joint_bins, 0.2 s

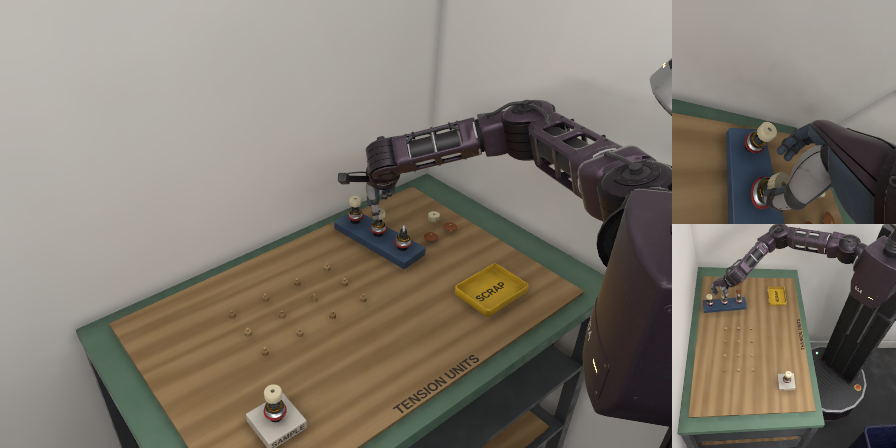R joints 70 70 -87 79 47 -74 98, 478 -526 88, 0 0 -100, 21 -98 0, 42, tips 11 10 105, 20 65 105, 6 64 105, -8 34 55, -18 33 50. Torso joints 728. Base. Camera 292 563 837, 20 -79 -58, -97 -23 -2

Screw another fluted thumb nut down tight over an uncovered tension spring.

128 128 128 128 128 128 128 112 128 129 128 128 128 128 128 128 128 128 128 128 128 128 128 128 128 128 128
